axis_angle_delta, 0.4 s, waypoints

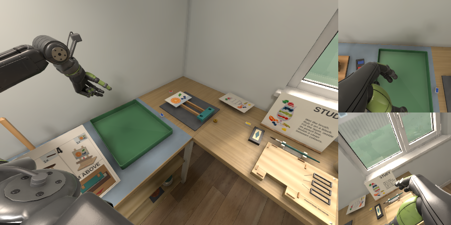R 392 -300 462, 67 51 -54, 57 -82 -5, 96, tips 15 -12 123, 21 106 124, 4 106 125, -13 107 122, -28 104 102. L 396 530 319, 50 -47 -73, 2 -84 55, 64, tips 15 -7 124, 23 -86 125, 6 -87 126, -10 -40 66, -22 -39 60. Base. Head 29 41. Camera 97 41 627, 66 36 -66, 48 -88 0

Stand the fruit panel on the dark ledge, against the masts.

right position: -0.1 0.0 0.0
left position: -0.1 0.0 0.1; rotation: 0.14 -0.99 0.05 0.1; gripper: 6.3; thumb: 0.0 0.0 0.0; index: 0.0 0.0 0.0; middle: 0.0 0.0 0.0; ring: 0.0 0.0 0.0; little: 0.0 0.0 0.0
base: 9.8 -4.0 -4.0
